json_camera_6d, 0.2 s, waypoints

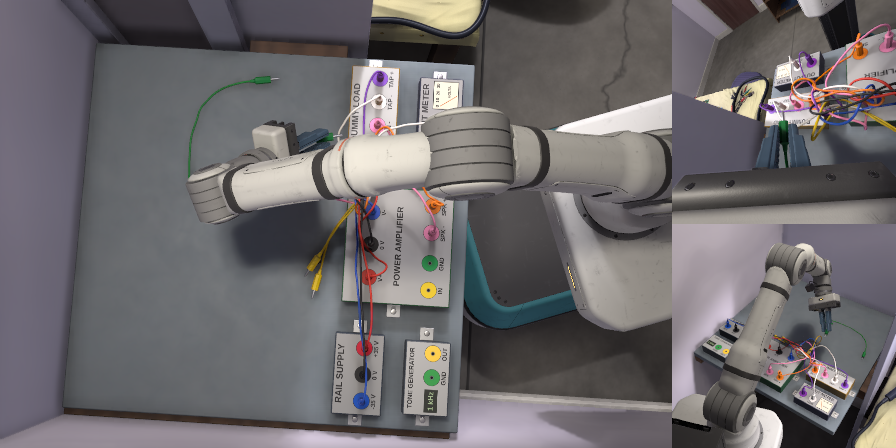R -25 -130 1267, 62 -40 68, 13 90 41, 11. Base. Camera 1427, -1 -10 -100
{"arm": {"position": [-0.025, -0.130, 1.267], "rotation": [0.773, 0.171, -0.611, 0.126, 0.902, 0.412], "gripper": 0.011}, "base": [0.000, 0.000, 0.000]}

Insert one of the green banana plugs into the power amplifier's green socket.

{"arm": {"position": [0.065, -0.043, 1.228], "rotation": [0.889, 0.457, -0.035, -0.302, 0.641, 0.705], "gripper": 0.000}, "base": [0.000, 0.000, 0.000]}
